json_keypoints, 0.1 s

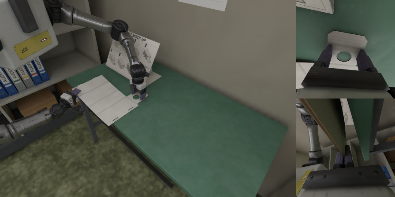R 207 41 38, 8 99 8, -19 9 -98, 2. L 565 155 15, 0 0 -100, 90 -44 0, 68. Base. Camera 862 -593 704, -22 71 -67, 95 30 1
{"right": {"points": [197.7, -78.8, 28.9, 209.1, 39.5, 48.9, 204.9, 41.5, 27.2]}, "left": {"points": [565.1, 154.8, 135.0, 604.7, 135.3, 15.0, 525.5, 174.3, 14.9]}, "base": [0.0, 0.0, 0.000]}

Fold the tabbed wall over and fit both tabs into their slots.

{"right": {"points": [205.9, -82.5, 58.5, 222.5, 33.0, 88.3, 214.5, 37.0, 70.4]}, "left": {"points": [563.9, 155.9, 130.1, 603.9, 136.2, 10.4, 525.0, 175.2, 9.9]}, "base": [0.0, 0.1, 0.000]}
